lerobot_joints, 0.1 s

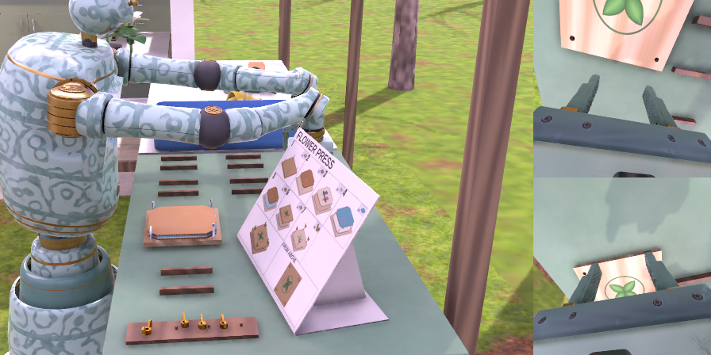R joints 96 11 -79 48 116 -111 -16, 661 -123 72, 1 3 -100, -100 3 -1, 66. L joints 95 5 -75 40 112 -112 -21, 668 96 73, 1 -2 -100, -100 3 -1, 66. Torso joints 230. Base. Camera 383 -1744 735, 10 93 -37, 100 -10 2
{"right_j1.pos": 95.9, "right_j2.pos": 11.2, "right_j3.pos": -79.3, "right_j4.pos": 48.2, "right_j5.pos": 115.6, "right_j6.pos": -111.0, "right_j7.pos": -16.1, "right_grip.pos": 60, "left_j1.pos": 95.4, "left_j2.pos": 4.7, "left_j3.pos": -75.5, "left_j4.pos": 39.8, "left_j5.pos": 112.2, "left_j6.pos": -112.2, "left_j7.pos": -21.1, "left_grip.pos": 60, "t1.pos": 229.7, "forward.pos": 0.0, "left.pos": 0.0, "turn_left.pos": 0.0}

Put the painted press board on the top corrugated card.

{"right_j1.pos": 92.5, "right_j2.pos": 11.0, "right_j3.pos": -79.2, "right_j4.pos": 47.2, "right_j5.pos": 111.6, "right_j6.pos": -106.9, "right_j7.pos": -18.9, "right_grip.pos": 60, "left_j1.pos": 92.5, "left_j2.pos": 2.5, "left_j3.pos": -75.6, "left_j4.pos": 35.8, "left_j5.pos": 108.0, "left_j6.pos": -107.5, "left_j7.pos": -25.8, "left_grip.pos": 60, "t1.pos": 229.4, "forward.pos": 0.1, "left.pos": 0.1, "turn_left.pos": 0.0}
